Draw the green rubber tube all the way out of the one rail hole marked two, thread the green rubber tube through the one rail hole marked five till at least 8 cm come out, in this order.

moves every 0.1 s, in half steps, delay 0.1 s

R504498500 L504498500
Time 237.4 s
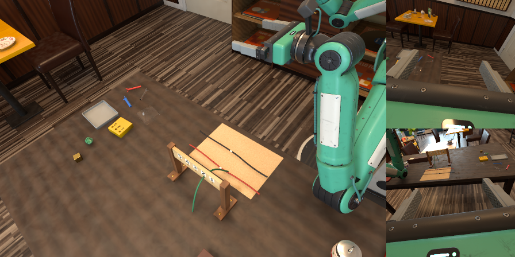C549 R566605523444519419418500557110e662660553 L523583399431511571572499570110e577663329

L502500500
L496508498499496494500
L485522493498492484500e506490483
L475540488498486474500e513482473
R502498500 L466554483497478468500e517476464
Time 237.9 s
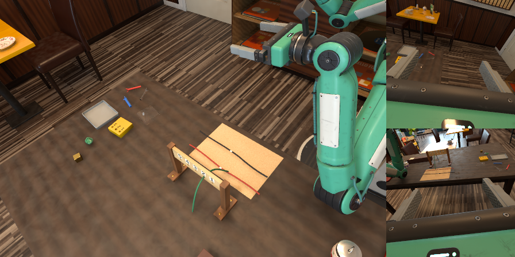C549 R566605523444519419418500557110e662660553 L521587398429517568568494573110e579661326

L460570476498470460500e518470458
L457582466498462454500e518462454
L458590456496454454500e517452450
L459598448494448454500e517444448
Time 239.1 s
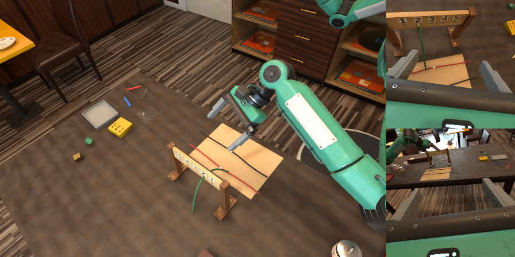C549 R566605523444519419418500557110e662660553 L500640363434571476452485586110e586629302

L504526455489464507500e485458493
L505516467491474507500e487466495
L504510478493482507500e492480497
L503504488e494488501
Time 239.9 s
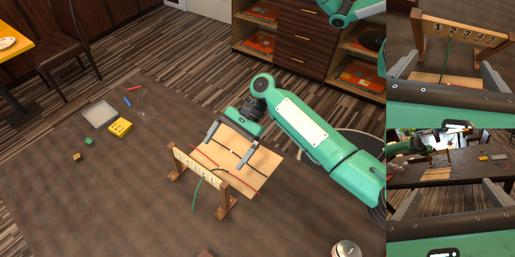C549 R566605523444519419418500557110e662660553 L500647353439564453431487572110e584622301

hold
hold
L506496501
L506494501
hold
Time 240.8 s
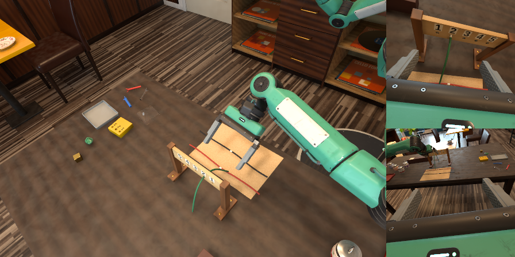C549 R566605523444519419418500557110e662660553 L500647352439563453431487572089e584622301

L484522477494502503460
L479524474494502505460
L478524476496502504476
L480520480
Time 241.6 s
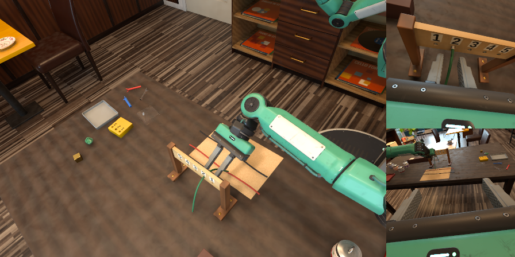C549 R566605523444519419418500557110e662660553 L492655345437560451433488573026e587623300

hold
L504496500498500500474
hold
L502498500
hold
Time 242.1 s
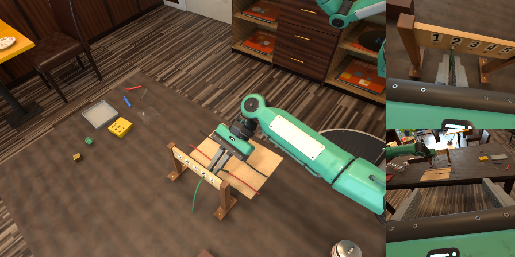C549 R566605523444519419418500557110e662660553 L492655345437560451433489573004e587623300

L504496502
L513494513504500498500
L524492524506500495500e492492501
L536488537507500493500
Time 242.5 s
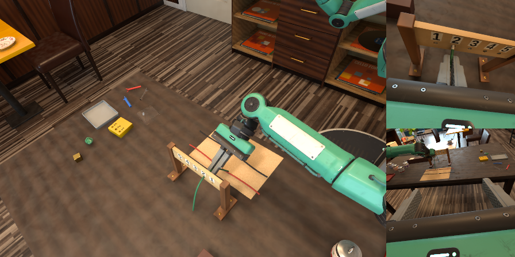C549 R566605523444519419418500557110e662660553 L493655346437561452433488573004e586623300

L543486546509500491500
L545486548511500491500
L545488546511500491500
L540490538509500491500
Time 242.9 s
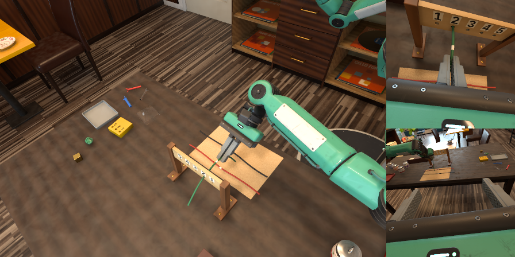C549 R566605523444519419418500557110e662660553 L502652356441568456432487572004e584623301

L531492529507500493530e483488508
L518494518
hold
hold
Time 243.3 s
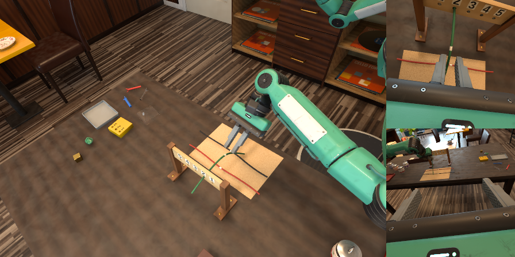C549 R566605523444519419418500557110e662660553 L507651361444572459432487572034e582622302

L500496496
L491490485494498505500
L479484474487496511500
L473480466485496515500
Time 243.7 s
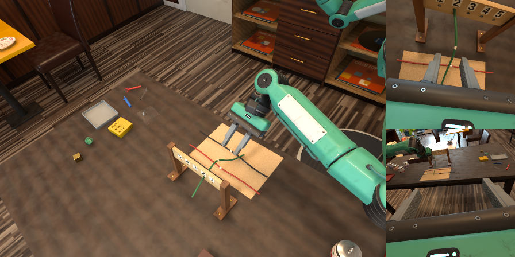C549 R566605523444519419418500557110e662660553 L505650359442570457431487571034e582621301

L475482468487498515500
L488488481491498509500
L497492492
hold
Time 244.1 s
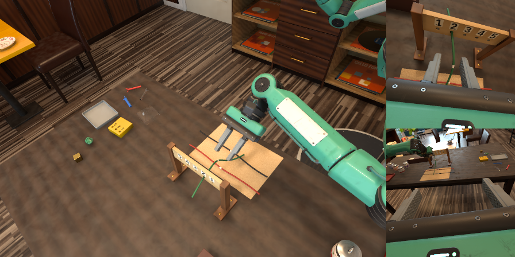C549 R566605523444519419418500557110e662660553 L501648354438561450431487571034e583621301

hold
L495500492504496500492
L485502485506492499500
L476502478508488499500
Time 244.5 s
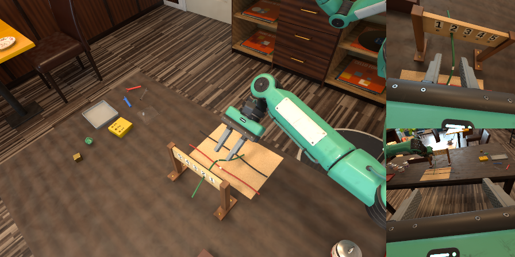C549 R566605523444519419418500557110e662660553 L499648352439562450429487569026e582622301

L471504473508486497500
L475506472508486497500e488492503
L480508476508488497500e488488503
L486510483508490499500e492494503
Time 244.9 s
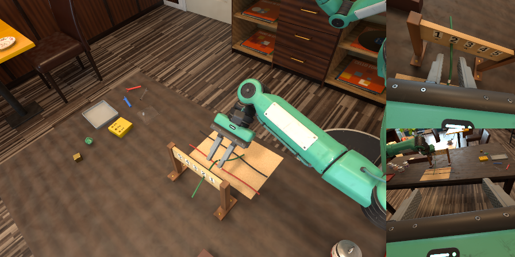C549 R566605523444519419418500557110e662660553 L493650347446566448423484561026e581621302

L491508489506492499500
L497504494
hold
hold
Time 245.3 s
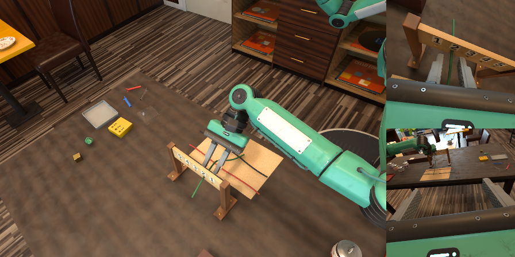C549 R566605523444519419418500557110e662660553 L491652345449568448420483557026e580621302

L502498500500500500474
L502498500
hold
hold
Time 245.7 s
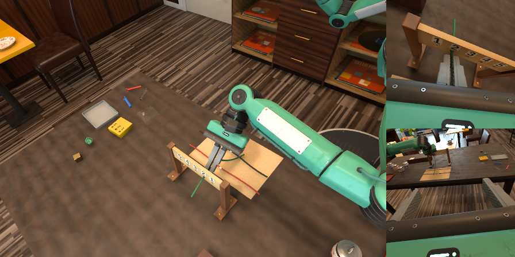C549 R566605523444519419418500557110e662660553 L491652345449568448420483557004e580621302

L504496502
L513498509498502502500
L522498520496504502500
L533500531494504503500
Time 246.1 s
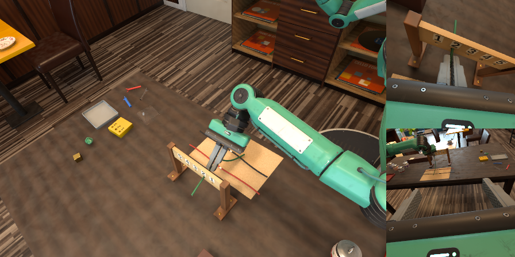C549 R566605523444519419418500557110e662660553 L493652347447567448421483559004e580621302

L542500538494504505500
L549500546492506505500
L551500551492508503500
L538500557492508503500e457460516
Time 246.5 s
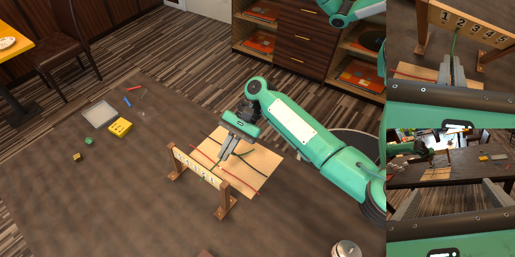C549 R566605523444519419418500557110e662660553 L503653356443563447424484563004e578619303

L518500561490508505500e434438528
L483498558490506505500e418422542
L455496551492506503500
L444494544494508503500
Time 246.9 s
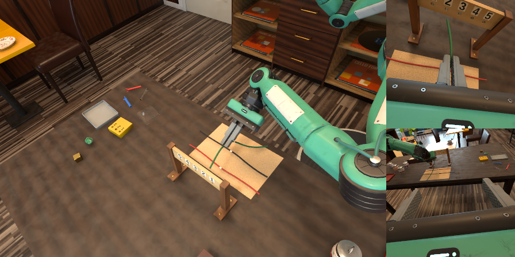C549 R566605523444519419418500557110e662660553 L500653368438557446428486568004e562603311

L449496537494508505500
L463496530496506504500
L476496520496504502500e464446544
L489496511e479462528
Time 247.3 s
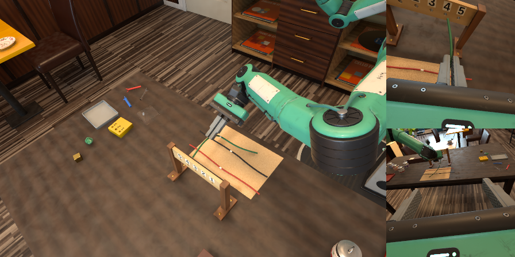C549 R566605523444519419418500557110e662660553 L491653375435553446431487571004e552590321

L496494504e491482511
hold
hold
hold
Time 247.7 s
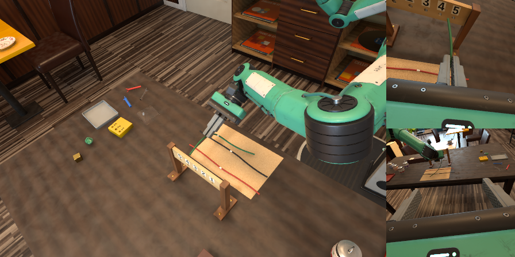C549 R566605523444519419418500557110e662660553 L490652376434553447431487572004e551588322

hold
L494500501
L486502503
L484500506
L488500505
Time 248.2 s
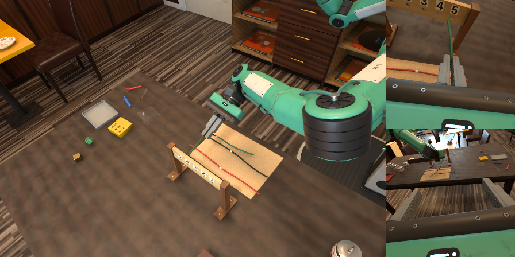C549 R566605523444519419418500557110e662660553 L488653376435553446431487571004e550586324

L492500499
L496498496
L497496494
L497496492
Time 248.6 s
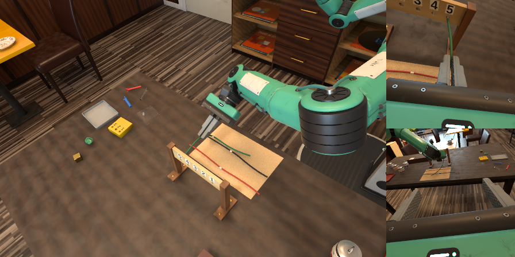C549 R566605523444519419418500557110e662660553 L486654376435553446431487571004e550586325

L497498490
L495498490
L493496489
L491496485
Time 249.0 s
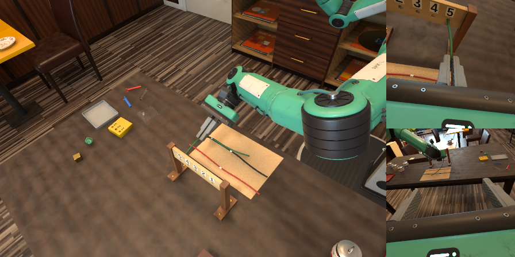C549 R566605523444519419418500557110e662660553 L484654374435553446431487571004e551587323

L488496477
L485496471502500500500
L483494465502500498500
L480494462502500498500
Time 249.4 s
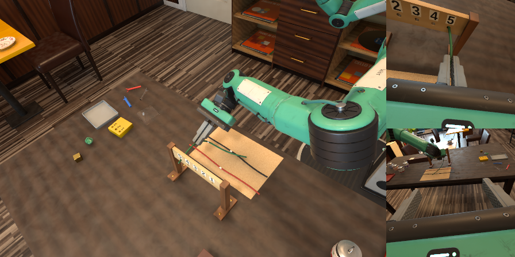C549 R566605523444519419418500557110e662660553 L481653369435554447431487571004e555593318

L478494464
L481494468502500500500
L485494473
L492494481
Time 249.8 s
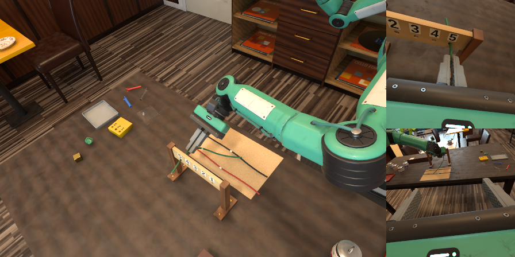C549 R566605523444519419418500557110e662660553 L476653361436556447431487571004e560601313

L497496490
hold
hold
L504496500
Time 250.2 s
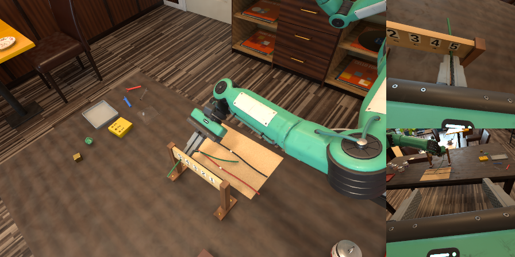C549 R566605523444519419418500557110e662660553 L475652359436556447431487571004e561602312

L504496500500500500522
hold
hold
hold
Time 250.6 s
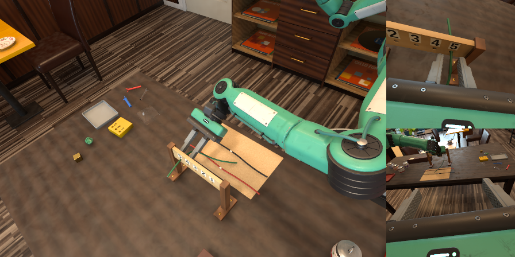C549 R566605523444519419418500557110e662660553 L475652359436556447431487571026e561602312

L504496502500500500508
L513492507500502500500
L522488516
L528492523498502500500
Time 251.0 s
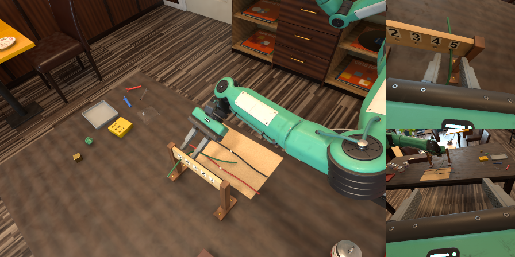C549 R566605523444519419418500557110e662660553 L477652361435556448431487572034e561603312

L531498527498502500500
L531506525498502500500
L524512518498502500500
L515508511
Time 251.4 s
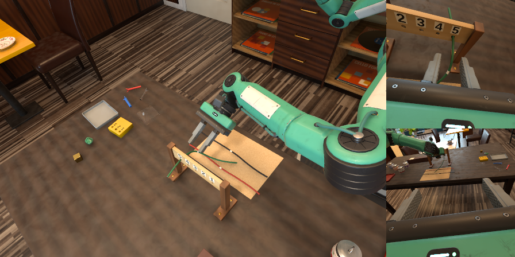C549 R566605523444519419418500557110e662660553 L482653366434555448433488573034e559599314

hold
hold
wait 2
L500508500500506496496
L496518502497510492500
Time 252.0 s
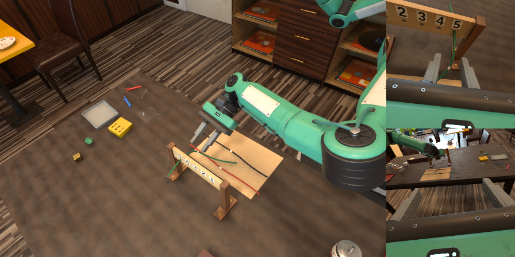C549 R566605523444519419418500557110e662660553 L483654367434555449433489573033e559599314

L492524499495512490500
L490526497495512490500
L489520495497508494500
L491510493
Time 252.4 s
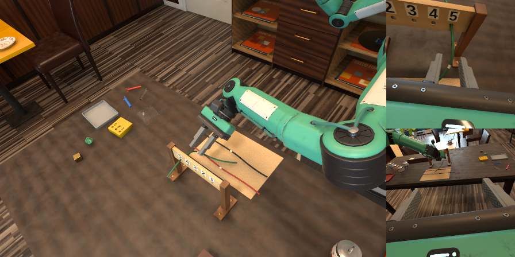C549 R566605523444519419418500557110e662660553 L480660367434558452439496579030e558598315

L495502494500502500500
L502498498
hold
L504496500500500500470
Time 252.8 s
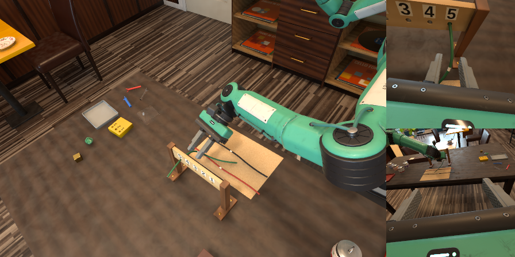C549 R566605523444519419418500557110e662660553 L479661366434558453440496580030e558598314

hold
hold
hold
L502496500
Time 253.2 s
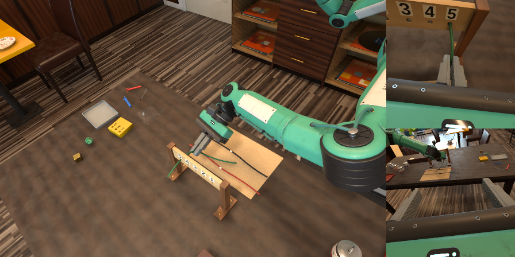C549 R566605523444519419418500557110e662660553 L479661366434558453440496580004e559599314

L500492496504498500500
L495488490508496497500
L490484483514494495500
L488480481515492493500
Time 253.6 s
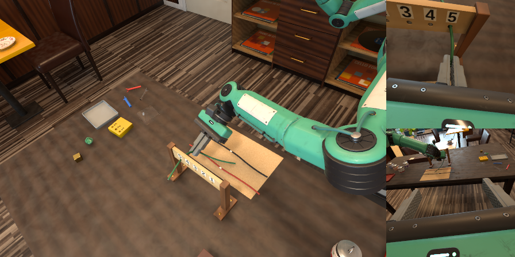C549 R566605523444519419418500557110e662660553 L478659364436561454438494578004e561603312

L490480481516492494500
L492482483514492495500
L495486486510494495500
L497488490506496497500
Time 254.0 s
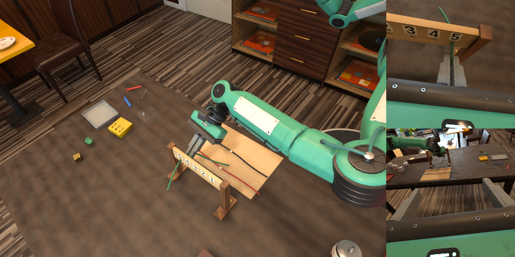C549 R566605523444519419418500557110e662660553 L475656360442569458433489574004e564609310

hold
hold
L502496500500500500500
hold
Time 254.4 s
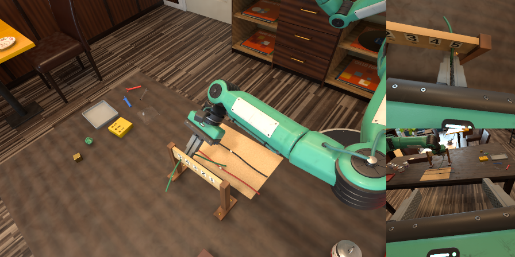C549 R566605523444519419418500557110e662660553 L475655359443571458432488573004e565609310

hold
hold
L504498500500500500526
hold
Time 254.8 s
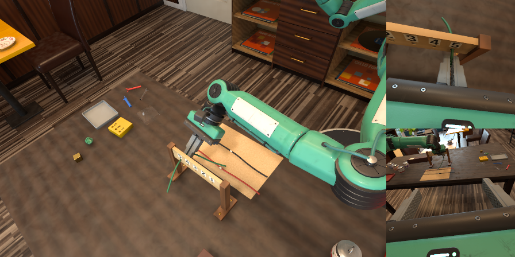C549 R566605523444519419418500557110e662660553 L475655359443571458432488573014e565609310

hold
hold
L508490503500500502514
L519474512498500502500
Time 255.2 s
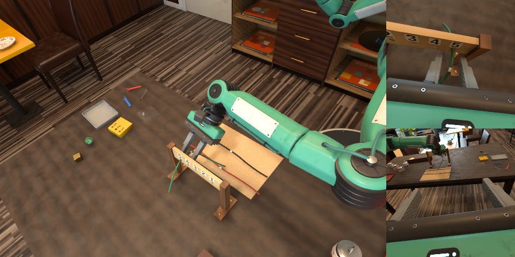C549 R566605523444519419418500557110e662660553 L475655360443571458432488573044e565610310

L530454523496498504500
L538434537495498507500
L538426541495498507500
L532430537495498507500
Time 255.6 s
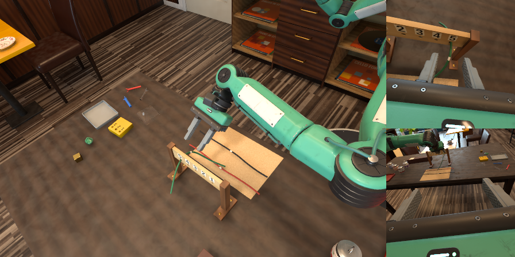C549 R566605523444519419418500557110e662660553 L482643367440567456432487572044e563607311

L521446526494498505500
L511472513
hold
hold
